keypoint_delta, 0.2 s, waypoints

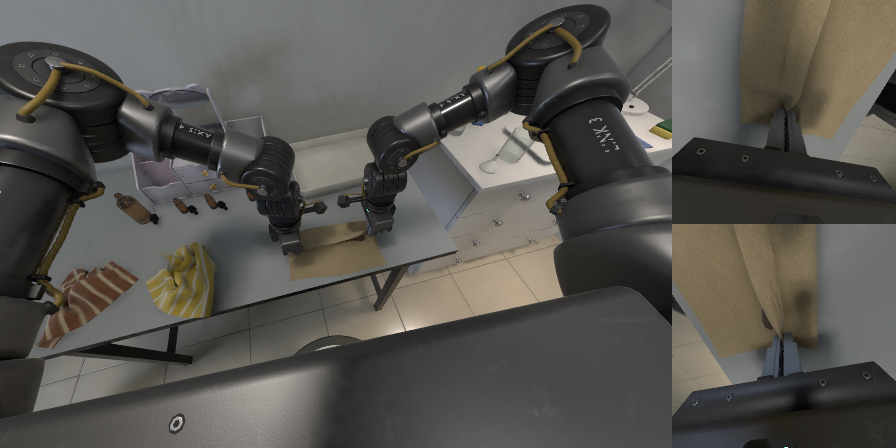R 101 542 349, -1 100 0, -24 -1 97, 3. L -112 544 293, 0 100 0, 24 0 -97, 2. Base. Head -11 55. Camera 559, 0 82 57, 100 0 0

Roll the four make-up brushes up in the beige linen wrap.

R500502500501500503503500495 L500500499499500506501500497 B500500500
